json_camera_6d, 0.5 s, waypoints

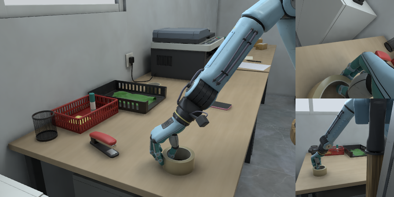R 50 193 796, 1 94 35, -99 6 -12, 5, tips 15 31 124, 20 52 125, 4 51 125, -12 47 122, -28 49 109. Camera 483, -2 -94 -35
{"arm": {"position": [0.050, 0.193, 0.796], "rotation": [0.135, 0.343, -0.930, -0.991, 0.055, -0.124], "gripper": 0.005, "thumb": [0.015, 0.031, 0.124], "index": [0.020, 0.052, 0.125], "middle": [0.004, 0.051, 0.125], "ring": [-0.012, 0.047, 0.122], "little": [-0.028, 0.049, 0.109]}}

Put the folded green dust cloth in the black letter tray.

{"arm": {"position": [0.057, 0.154, 0.801], "rotation": [0.135, 0.343, -0.930, -0.991, 0.056, -0.123], "gripper": 0.000, "thumb": [0.018, 0.059, 0.113], "index": [0.019, 0.033, 0.116], "middle": [0.005, 0.043, 0.120], "ring": [-0.012, 0.046, 0.122], "little": [-0.027, 0.049, 0.109]}}
